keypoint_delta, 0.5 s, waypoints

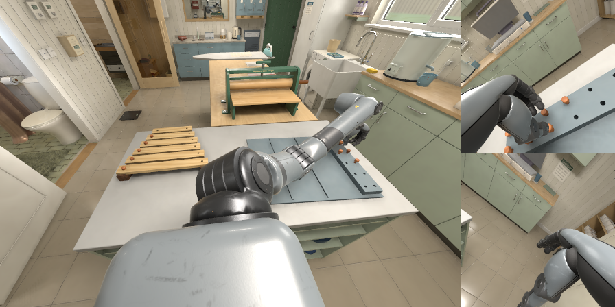R 540 249 -85, 0 100 0, 99 0 12, 96, tips 17 -13 122, 29 106 123, 6 107 125, -18 107 121. L 553 466 543, 2 100 -1, -99 2 -15, 22, tips 17 -28 123, 25 -66 125, 6 -66 125, -13 -40 66. Base. Head 83 45. Camera 588, 0 70 71, 100 0 0

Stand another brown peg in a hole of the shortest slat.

R500500500 L548513461497500503507500500t500500500i500500500m500500499r500500499 B500500500
